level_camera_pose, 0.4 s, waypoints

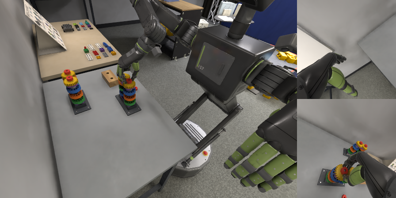R -59 386 494, 1 100 -1, -97 0 -24, 15, tips 11 32 124, 24 63 125, 6 62 125, -10 40 63, -21 39 57. L 221 256 121, 0 100 0, 85 0 53, 96, tips 15 12 123, 21 -106 124, 4 -106 125, -13 -107 122, -28 -104 102. Base. Camera 565, 5 71 70, 100 -7 0
R485596374501600499403500476015t500500500i500500500m500500500r500500500l500500500 L555564280500600500585500553096t500500500i500500500m500500500r500500500l500500500 B500500500

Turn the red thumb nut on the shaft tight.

R485596373500600500420500560000t507511497i499494498m500495498r500500496l500501496
